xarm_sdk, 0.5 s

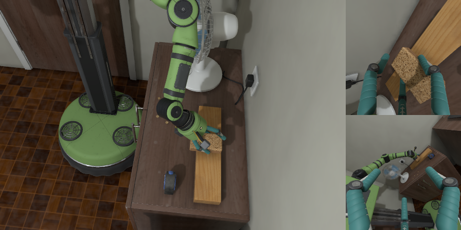R 452 -86 472, -7 98 -19, 95 0 -32, 102. L 420 602 106, 0 68 -73, 87 -37 -34, 71. Camera 894 472 985, -54 -2 -84, -9 99 4
right.set_servo_cartesian([452.1, -86.2, 471.7, -121.3, -68.3, 33.3])
right.set_gripper_position(849)
left.set_servo_cartesian([420.4, 602.4, 105.7, -155.2, -36.0, 51.7])
left.set_gripper_position(596)

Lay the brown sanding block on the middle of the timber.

right.set_servo_cartesian([452.7, -86.8, 471.4, -121.3, -68.3, 33.4])
right.set_gripper_position(850)
left.set_servo_cartesian([419.8, 622.4, 79.3, -155.2, -36.2, 51.6])
left.set_gripper_position(517)
